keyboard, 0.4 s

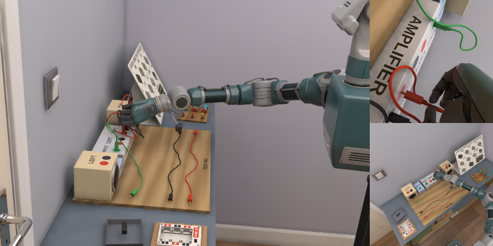R -185 667 1606, -83 39 40, -43 0 -90, 0, tips 17 36 106, 19 57 108, 7 44 74, -10 41 66, -21 39 59. Base. Camera 776, 2 38 92, 100 -6 0

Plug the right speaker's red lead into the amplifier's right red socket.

> d1 f5 s1 thumb 0 3 0 index 2 -5 -1
